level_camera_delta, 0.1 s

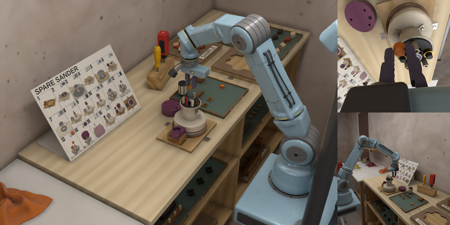R 71 943 1467, 0 100 0, 84 1 -54, 18. Base. Camera 1948, -1 60 80, 100 1 0

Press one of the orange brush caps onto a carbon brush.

R480497470500500500482
